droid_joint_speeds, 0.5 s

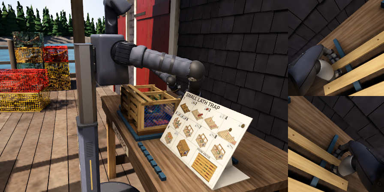R joints 78 35 -114 88 39 -48 85, 596 -175 31, -5 0 -100, 100 -3 -5, 21, tips 15 30 124, 24 65 126, 6 66 125, -10 40 59, -21 40 54. L joints 76 25 -112 82 42 -49 82, 605 102 30, -6 0 -100, -100 4 6, 21, tips 15 -29 124, 23 -65 125, 6 -65 125, -9 -40 59, -21 -40 54. Torso joints 822. Base. Camera -240 -1224 545, 36 89 -27, 93 -37 2

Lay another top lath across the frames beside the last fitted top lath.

[0.33, 0.24, 0.00, 0.61, 0.13, -0.34, 0.05, 0.94, -0.002, -0.002, 0.001, 0.000, 0.000, 0.000, 0.000, 0.000, 0.000, 0.000, 0.000, 0.000, -0.001, 0.002, -0.004, 0.32, 0.25, 0.01, 0.64, 0.11, -0.34, 0.11, 0.94, 0.000, 0.000, 0.000, 0.000, 0.000, 0.000, 0.000, 0.000, 0.000, -0.002, -0.003, -0.004, -0.001, -0.002, -0.004, 0.000, 0.000, 0.000, 0.000]
